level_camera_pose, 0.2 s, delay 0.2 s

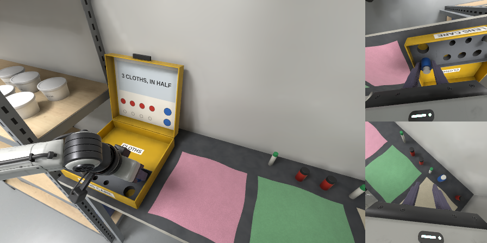R 538 395 163, -10 91 41, 97 0 23, 44. L -145 497 315, 16 91 39, -92 0 38, 39. Base. Head 3 41. Camera 551, 0 66 75, 100 0 0
R635599291490591541597500523044 L464624329516591539408500538039 B500500500 E500500

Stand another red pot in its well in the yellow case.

L462613328517591538408500540039
